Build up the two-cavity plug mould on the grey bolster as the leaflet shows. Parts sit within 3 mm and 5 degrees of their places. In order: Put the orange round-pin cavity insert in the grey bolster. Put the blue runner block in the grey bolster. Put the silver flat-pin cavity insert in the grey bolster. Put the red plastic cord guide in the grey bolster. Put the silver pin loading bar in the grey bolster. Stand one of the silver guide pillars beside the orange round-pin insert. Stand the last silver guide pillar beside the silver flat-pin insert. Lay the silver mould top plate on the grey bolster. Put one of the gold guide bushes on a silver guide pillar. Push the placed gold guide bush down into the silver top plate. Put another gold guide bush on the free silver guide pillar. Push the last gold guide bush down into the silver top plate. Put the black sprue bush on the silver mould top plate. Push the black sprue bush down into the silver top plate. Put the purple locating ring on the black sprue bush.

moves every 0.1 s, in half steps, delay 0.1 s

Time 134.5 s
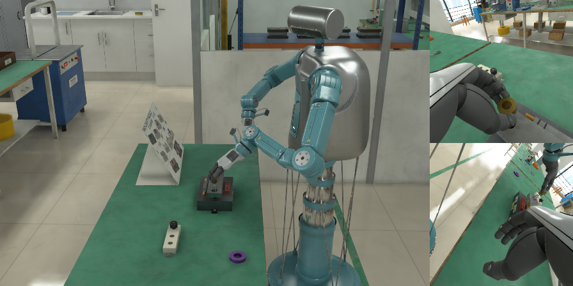C522 R538719777500600498480498402044t515517625i524576626m507577626e575655863 L498710684456586527554501584025t515473624i524432625m507433625e579675636

L502512499
L500514500
L500518500
L500520500
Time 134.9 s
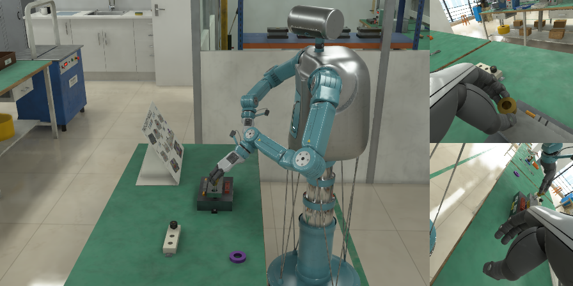C522 R538719777500600498480498402044t515517625i524576626m507577626e575655863 L498713684457586526554501584025t515473624i524432625m507433625e579675636

L500522500
L500522500
L500520500
L500518500
